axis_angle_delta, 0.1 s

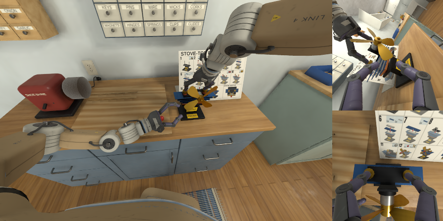R 558 -43 177, 46 16 -87, 30 -95 -2, 81, tips 0 -48 146, 0 49 146. L 453 24 111, 63 -78 4, -36 -34 -87, 38, tips 0 28 146, 0 -27 147. Base. Head 11 47. Camera 96 17 490, 68 12 -73, 18 -98 0

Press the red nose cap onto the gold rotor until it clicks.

right position: -0.1 -0.2 -1.3; rotation: -0.86 0.52 -0.03 1.2; gripper: 6.6; thumb: 0.0 1.1 0.0; index: 0.0 -1.0 0.1
left position: 0.6 6.1 -2.6; rotation: 0.11 0.94 -0.31 19.4; gripper: 3.9; index: 0.0 0.0 0.0
base: 0.0 0.0 0.0
